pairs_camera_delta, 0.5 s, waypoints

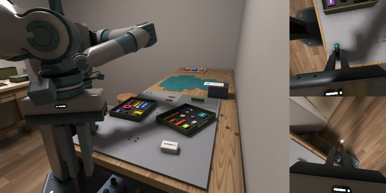R -132 150 335, 4 94 34, -100 6 -4, 20. L -220 127 649, 4 94 34, 89 12 -43, 17. Base. Camera 1180, -4 -94 -34

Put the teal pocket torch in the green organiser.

R: position x=+26 y=-4 z=+21 rotation rx=-0.3 ry=-11.0 rz=-4.0 grip=+30 | L: position x=+19 y=-55 z=+14 rotation rx=-0.1 ry=-0.2 rz=-0.1 grip=-16 | base forward=+0 left=+0 turn_left=+0.0
